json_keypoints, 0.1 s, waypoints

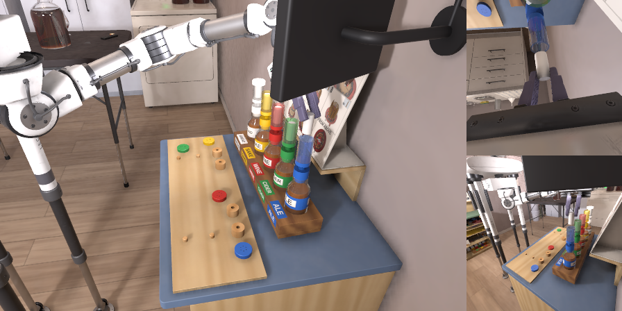R 853 -49 305, 25 -60 -76, 92 39 0, 20. Base. Camera 674 -652 606, 3 83 -56, 100 -3 1
{"arm": {"points": [823.1, 22.6, 396.7, 834.3, -57.0, 305.3, 871.3, -41.4, 305.1]}, "base": [0.0, 0.0, 0.000]}

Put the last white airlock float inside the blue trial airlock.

{"arm": {"points": [822.0, 23.1, 375.5, 834.6, -55.9, 284.2, 869.1, -41.4, 284.0]}, "base": [0.4, 0.1, 0.000]}
